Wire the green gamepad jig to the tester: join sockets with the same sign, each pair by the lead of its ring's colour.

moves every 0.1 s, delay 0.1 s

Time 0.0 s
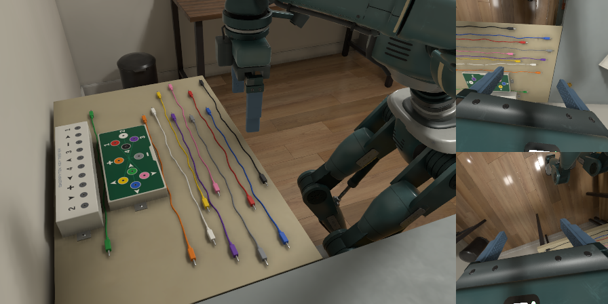C541 R546603548500600501516501401110e608558589 L506587375499600500516500401110e576544348

hold
R500498500 L500498500
R500492500e500492500 L500492500e500492500
R500488500e500487500 L500488500e500487500
R500491500e500489500 L500491500e500490500
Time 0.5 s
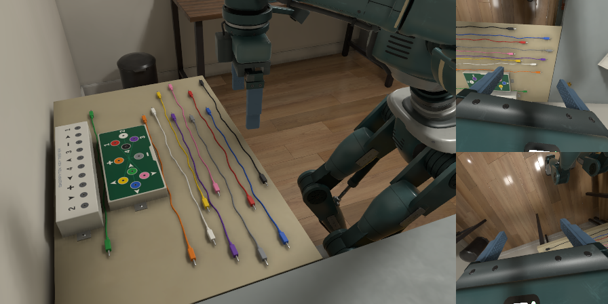C541 R546600548500600501516501401110e608555589 L506583375499600500516500401110e576541348

hold
hold
hold
L500499500
hold
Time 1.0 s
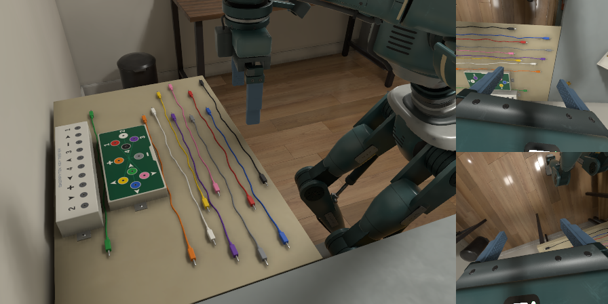C541 R546599548500600501516501401110e608555589 L506583375499600500516500401110e576541348

B502499501
B509497504
B521493510
B534490516
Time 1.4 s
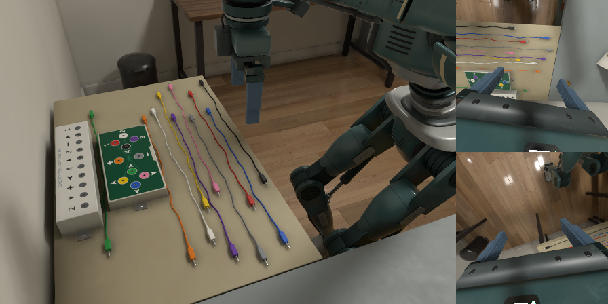C541 R543599548499600501517501401110e602555590 L505582375499600500517500401110e573541348

B544487520
B551484523
B557482526
B560482528
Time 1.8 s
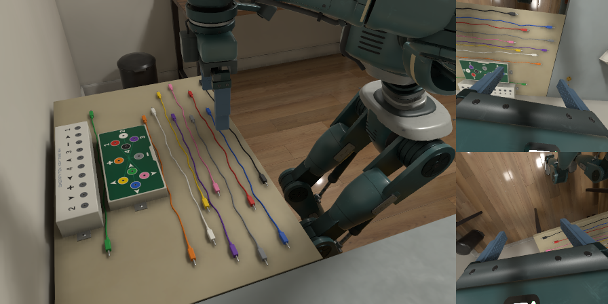C541 R521599545500600501522501403110e580555590 L492583370499600500522500402110e563541348

B559483528
B555483526
B549485523
B541487519
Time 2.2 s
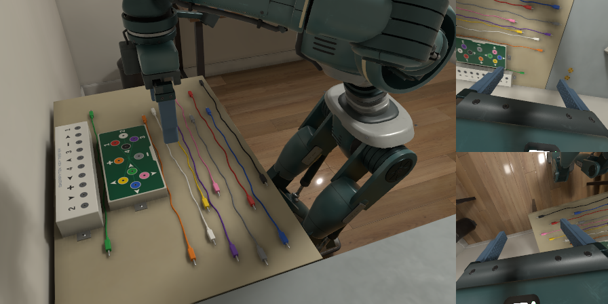C541 R483600539500600501531501405110e534555589 L470583362500600500531500405110e542541346

B531490515
B519494509
B508498504
hold
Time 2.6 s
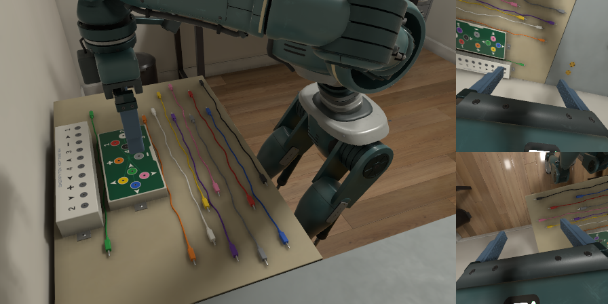C541 R467600535500600501535500406110e520555587 L461583358500600500535500406110e535541345

hold
hold
hold
hold
